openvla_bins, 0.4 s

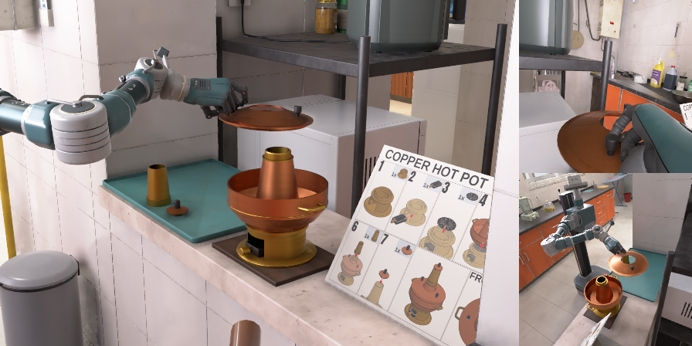R -66 -147 1583, 43 54 72, 90 -32 -30, 31, tips 16 16 108, 16 77 109, 6 45 63, -10 43 56, -22 42 51. Base. Camera 629, 0 -95 -31

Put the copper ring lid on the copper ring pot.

149 130 82 128 181 147 41 128 128 128 128 128 128 128 128 128 128 128 128 128 128 128 128 128 128
